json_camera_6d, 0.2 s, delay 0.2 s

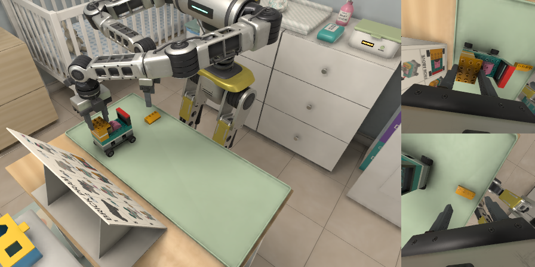R -198 -143 1079, -4 70 71, 2 -71 70, 75. L -346 -38 928, -5 70 71, 68 -50 54, 47. Base. Camera 787, 4 -70 -71
{"right": {"position": [-0.198, -0.143, 1.079], "rotation": [-0.999, -0.043, -0.018, 0.018, -0.709, 0.705], "gripper": 0.075}, "left": {"position": [-0.346, -0.038, 0.928], "rotation": [-0.732, -0.508, 0.454, 0.679, -0.500, 0.538], "gripper": 0.047}, "base": [0.000, 0.000, 0.000]}

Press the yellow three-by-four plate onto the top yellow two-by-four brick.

{"right": {"position": [-0.198, -0.143, 1.078], "rotation": [-0.999, -0.043, -0.018, 0.018, -0.709, 0.705], "gripper": 0.075}, "left": {"position": [-0.346, -0.038, 0.929], "rotation": [-0.732, -0.508, 0.454, 0.679, -0.500, 0.538], "gripper": 0.062}, "base": [0.000, 0.000, 0.000]}
